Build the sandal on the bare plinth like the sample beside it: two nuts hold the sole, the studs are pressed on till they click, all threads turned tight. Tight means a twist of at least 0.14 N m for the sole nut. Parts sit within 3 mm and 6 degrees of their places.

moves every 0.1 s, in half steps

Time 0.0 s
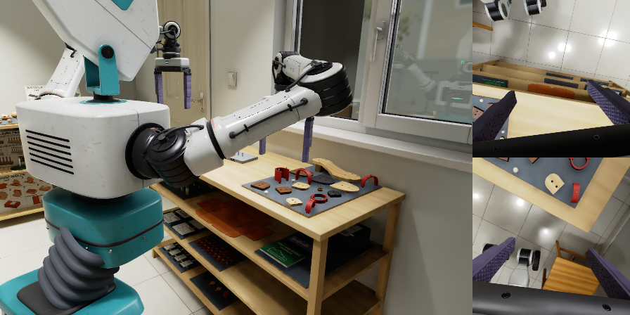C516 R537568479500600500583500444128e543513405 L443541555500600500417500555128e378490520

hold
R500496500 L500496500
R500484500e500484500 L500484500e500484500
R500468500e500466500 L500468500e500466500
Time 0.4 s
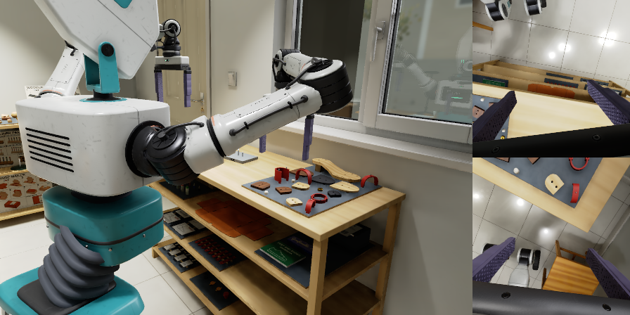C516 R537565479500600500583500444128e543511405 L443538555500600500417500555128e378489520

R500454500e500456500 L500454500e501456498
R500446500e499454502 L500446500e504456498
R500452500e499456502 L500452500e503458500
R500458500e500460500 L500460500e500460500
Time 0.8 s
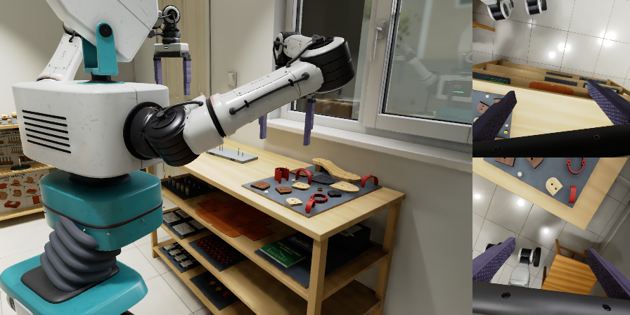C516 R537554479500600500583500444128e542502405 L443527554500600500417500556128e379479520

R500462500e500460500 L500462500e500460500
R500462500e500460500 L500462500e499460502
R498460499e500460500 L500460500e500460500
R500466500e501462498 L500466500e499460502
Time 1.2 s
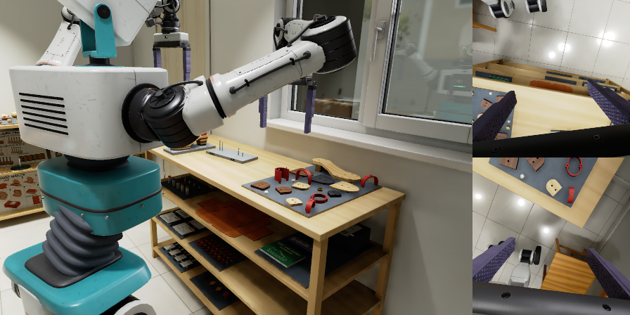C516 R537546479500600500583500445128e543493405 L443519555500600500417500555128e378470520

R500478500e501468498 L500478500e496466502
hold
hold
hold
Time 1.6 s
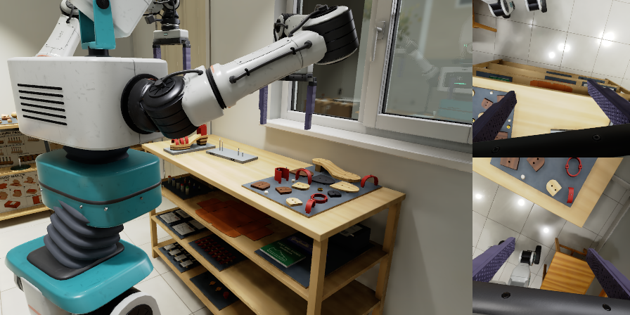C516 R537544479500600500583500444128e543489405 L443517555500600500417500555128e378466520

hold
hold
hold
L499506502497498500500
L492520504494496501500e491516518
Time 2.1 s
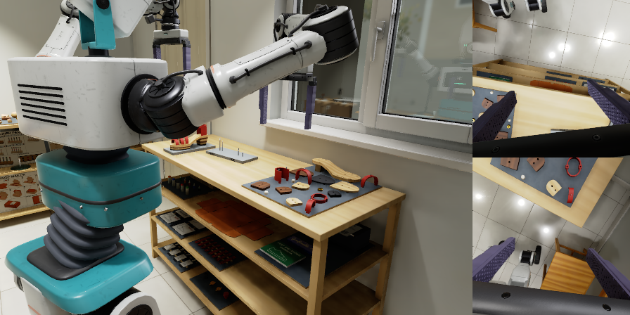C516 R537544479500600500583500444128e543489405 L443517555500600499417500555128e378467521

L484536508493492500500e480532533
L477550513490488500500e473548542
L469560517489482501500e465562549
L460568519487478500500e455574551
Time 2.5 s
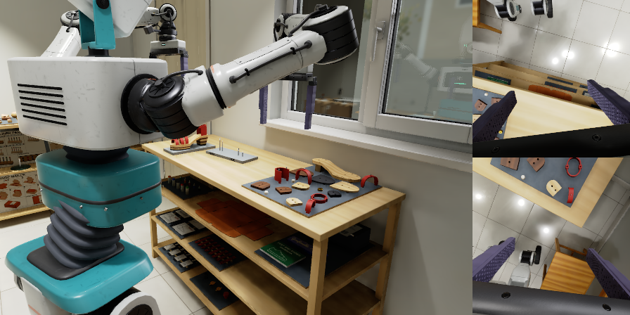C516 R537544479500600500583500445128e543489405 L438528557500600492412503547128e372476529

L450574525488472499500e446584547
L438576531493466500500e437592540
L428576538494460501500e431594530
L415572541497456500500e425592518
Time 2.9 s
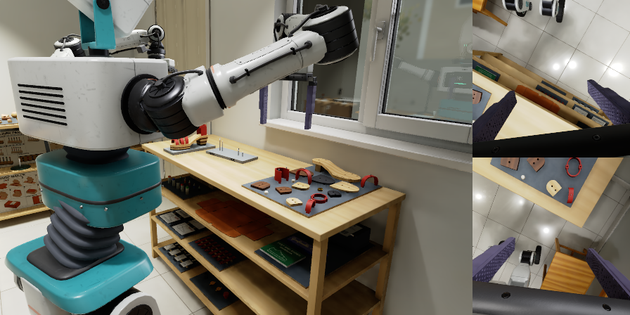C516 R537544479500600500583500444128e543489405 L425544564503599486403506523128e359496538

L404566542502452501500e421586505
L397558542505448504500e422576493
L392548538508448506500e427564484
L395538535510452507500e430552476
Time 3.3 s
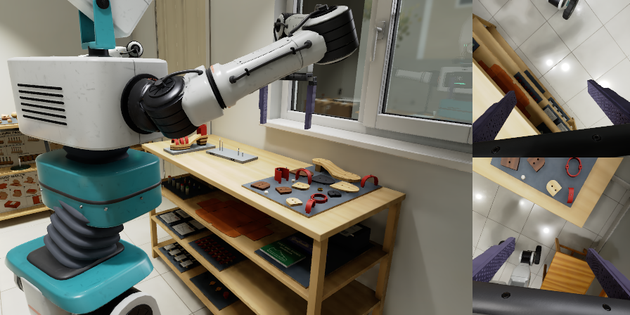C516 R537544479500600500583500444128e543489405 L403557573506599491401504485128e341513536

L402528528510458510500e443540476
L416518521508464509500e454528477
L436512514507472508500e467514480
L460506509505484506500e479510489
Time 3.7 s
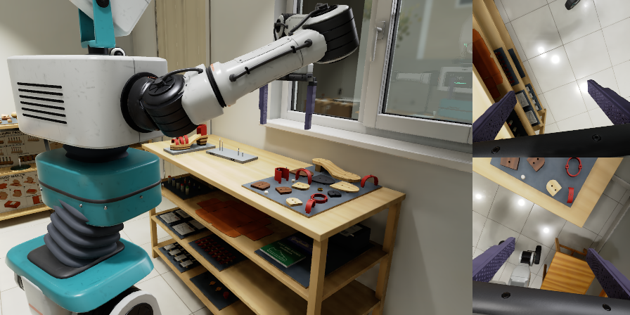C516 R537544479500600500583500444128e543489405 L384562577501600499409501458128e330519531

L482500504503494502500
hold
hold
hold
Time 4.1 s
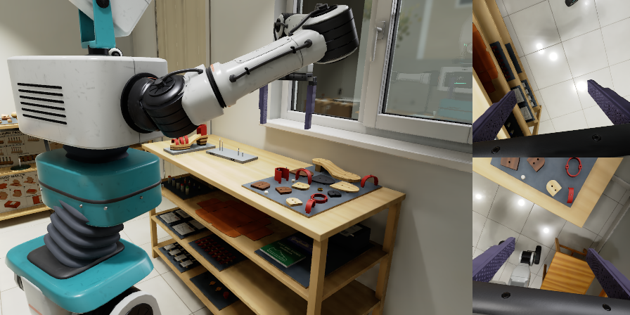C516 R537544479500600500583500444128e543488405 L382562578500600500410500456128e329520530

L503506500500484500460
L504514501500466500460
L503522502500450500460
L506528502500438500500
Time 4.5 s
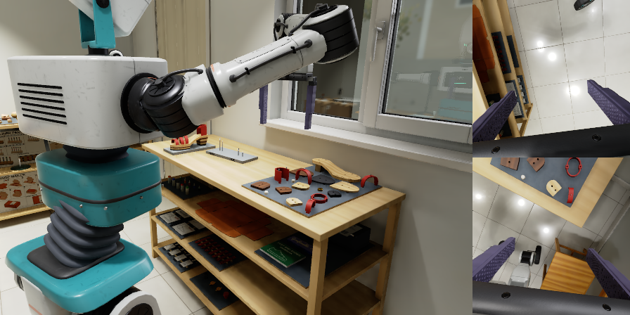C516 R537544479500600500583500444128e543488405 L382565578500600500423500436117e329521530

L506530502500430500460
L506530502500428500463
L506530502500426500500
L508532503500426500500
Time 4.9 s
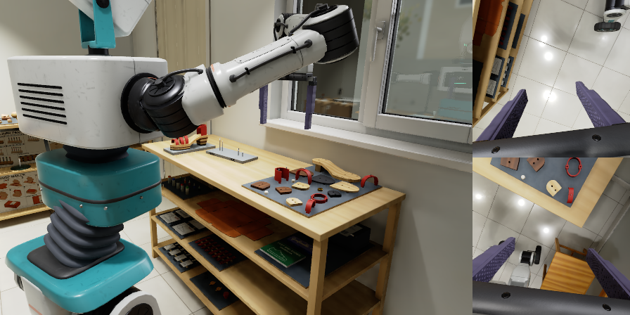C516 R537544479500600500583500444128e543488405 L384571579500600500467500406077e329523531

L509532502500426500500
L507530500500426500500
L506530502501426498500
L506530502501426498500e497498500
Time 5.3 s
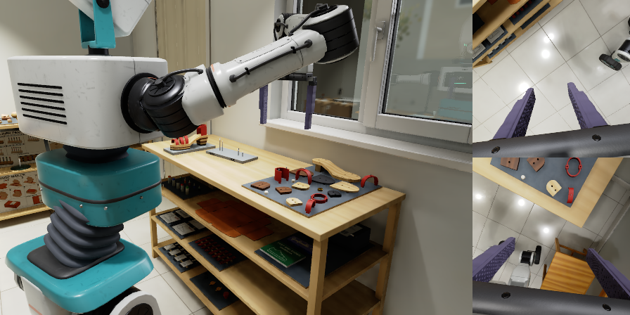C516 R537544479500600500583500444128e543488405 L385578579500600500522500403059e330525531

L506530502500426500500
L506528502500426500500
L506532502500426500500
L505532504501426498500
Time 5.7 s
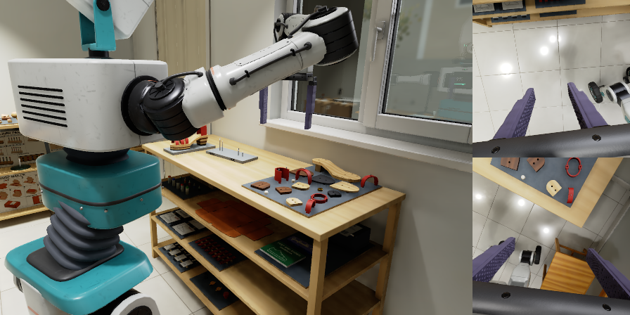C516 R537544479500600500583500444128e543489405 L387584579500600500566500425059e330525531

L506530502501428498500
R500500500 L506526502500432500500
L506524502500444500500
L503520502500454500500
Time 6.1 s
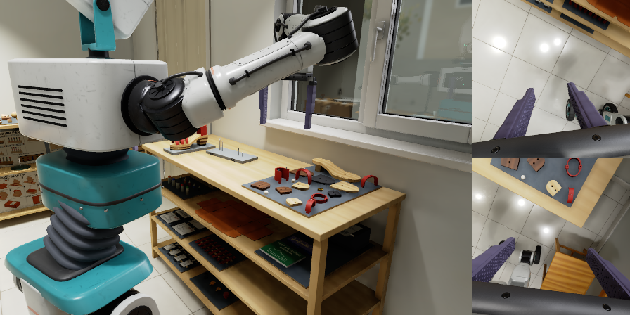C516 R537544479500600500583500444128e543489405 L388591580500600500596500472059e331527531

L502514501500466500500
L502508501500476500500
L503504500
hold
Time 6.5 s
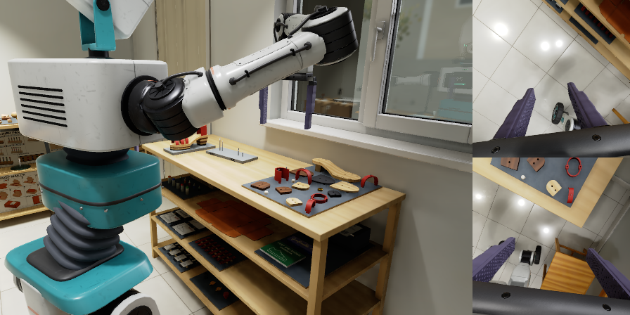C516 R537544479500600500583500444128e543489405 L388593580500600500600500491059e331528531

L500500500500500500500
hold
hold
B506500498
B517500494
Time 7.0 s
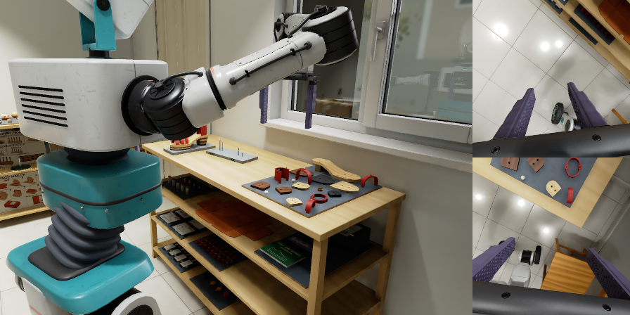C516 R537544479500600500583500444128e543489406 L389593581500600500600500491059e332528532

B529500489
B540499485
B549499481
B556499478
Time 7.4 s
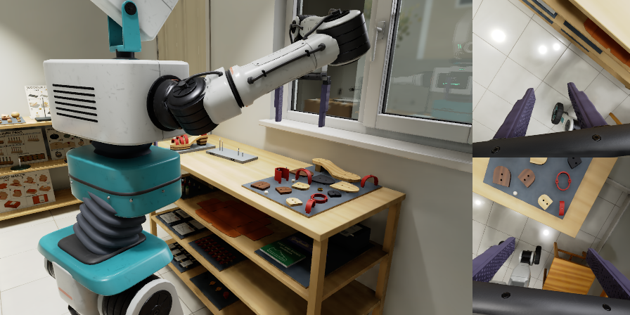C516 R551544489500600500580500440128e551489413 L408593598500600500599500485059e346528549

B561499477
L502500501 B564499476
L503500500 B565498475
R501500498 B563498476
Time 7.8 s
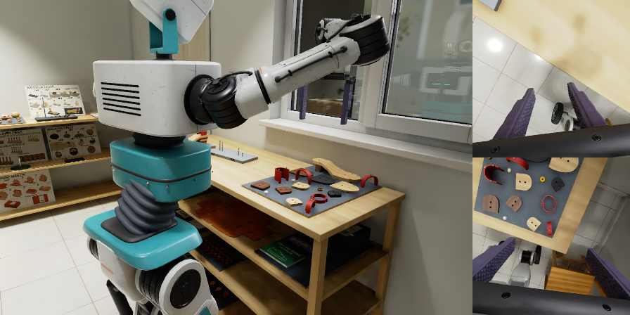C516 R569544500500600500576500435128e567489426 L434593618500600500598500479059e372528576

B559499477
B553499480
B545499483
R498500499 L497498500 B536499486
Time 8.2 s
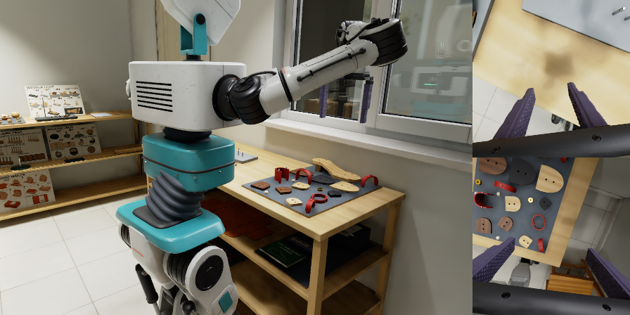C516 R590544510500600500571500430128e580489435 L463593637500600499596500472059e396528598

B525500490
B513500495
B503500497
B498500493
